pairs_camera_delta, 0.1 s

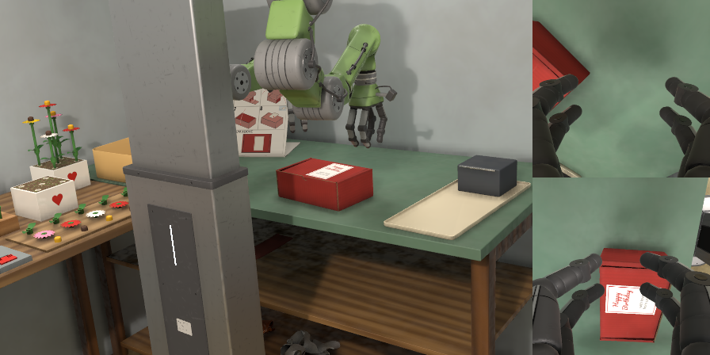R 268 -101 1818, 9 95 29, -66 28 -70, 39, tips 19 -27 147, 18 27 147, -18 29 147, -18 -28 147. L 97 -160 2113, 9 98 19, 1 -19 98, 90, tips 18 53 147, 18 -52 147, -18 -53 147, -18 53 147. Base. Camera 629, -9 -95 -29

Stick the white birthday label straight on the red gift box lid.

R: position x=-39 y=+9 z=+19 rotation rx=+0.2 ry=+1.9 rz=+0.6 grip=-21 thumb thumb_x=+0 thumb_y=+9 thumb_z=+0 index index_x=+0 index_y=-10 index_z=+0 middle middle_x=+0 middle_y=-13 middle_z=+0 ring ring_x=+0 ring_y=+10 ring_z=+0 | L: position x=-1 y=+0 z=+0 grip=+1 thumb thumb_x=+0 thumb_y=+0 thumb_z=+0 index index_x=+0 index_y=+0 index_z=+0 ring ring_x=+0 ring_y=+0 ring_z=+0 | base forward=+0 left=+0 turn_left=+0.0
